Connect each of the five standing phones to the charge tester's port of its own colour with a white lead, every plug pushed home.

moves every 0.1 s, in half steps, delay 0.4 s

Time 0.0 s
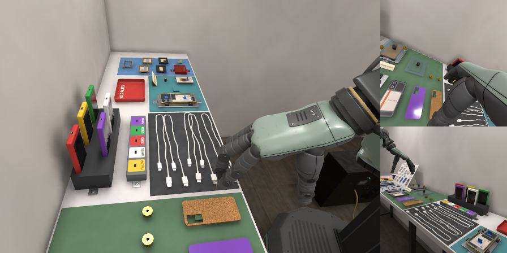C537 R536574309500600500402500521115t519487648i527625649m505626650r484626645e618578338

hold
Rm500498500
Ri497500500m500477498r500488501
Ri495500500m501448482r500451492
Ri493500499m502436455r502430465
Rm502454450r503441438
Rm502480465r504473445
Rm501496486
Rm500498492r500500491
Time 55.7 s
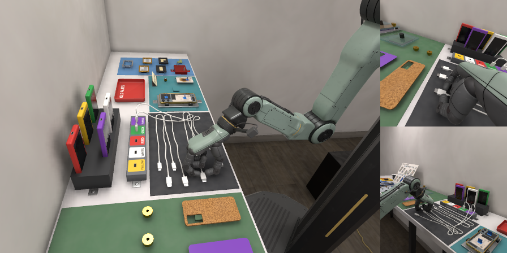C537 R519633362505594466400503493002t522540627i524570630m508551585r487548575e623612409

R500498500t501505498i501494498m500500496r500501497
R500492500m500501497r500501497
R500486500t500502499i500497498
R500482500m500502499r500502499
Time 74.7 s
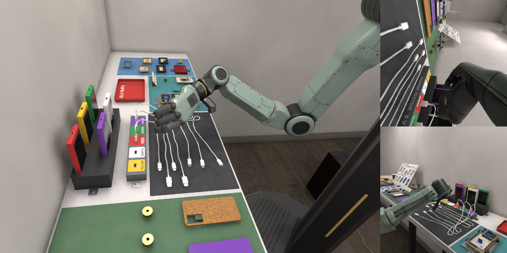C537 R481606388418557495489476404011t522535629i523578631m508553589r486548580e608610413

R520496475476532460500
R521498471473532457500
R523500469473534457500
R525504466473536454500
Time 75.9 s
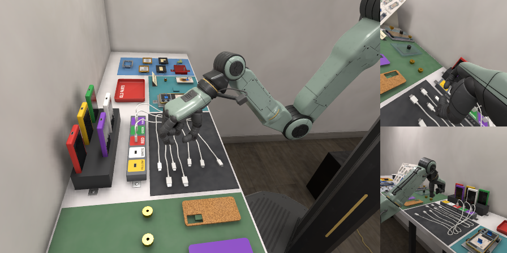C537 R501609367496598479407488465011t522535629i523578631m508553589r486548580e599607406

R502536494
hold
hold
hold
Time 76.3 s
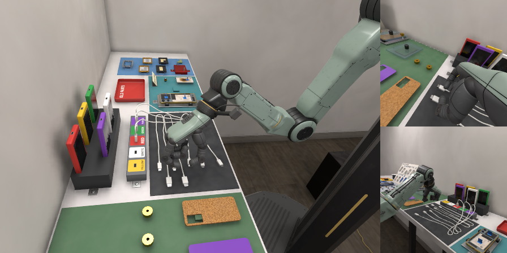C537 R506623358510594467402504479011t522535629i523578631m508553589r486548580e604609405

hold
R499514502500502500500
R499526502
R502526501
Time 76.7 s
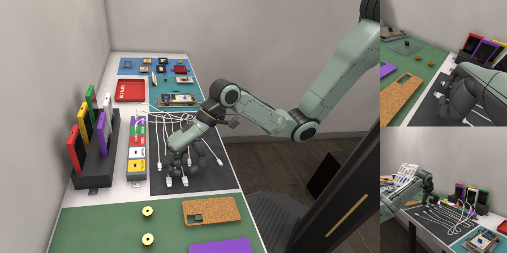C537 R506626358510594467402503479011t522535629i523578631m508553589r486548580e605609405

R502518501
R504512501
R509504502
R510502503
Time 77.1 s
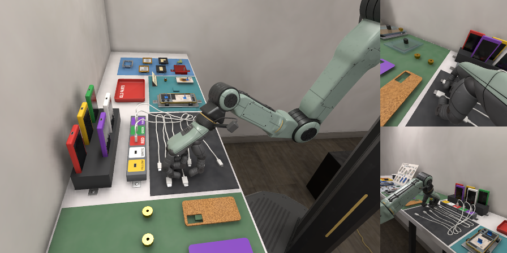C537 R506630358510594467402503480011t522535629i523578631m508553589r486548580e606609405

R510502503
R506504502i500499500
R503508500
R500510500
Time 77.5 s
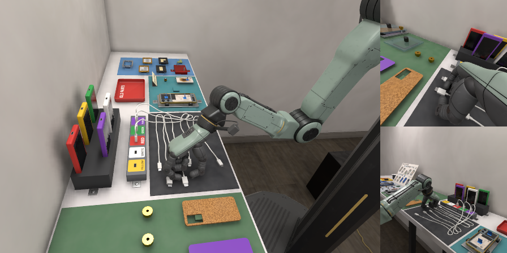C537 R508632358510594467402503480011t522535629i523578630m508553589r486548580e609610406

hold
R500504500
hold
hold
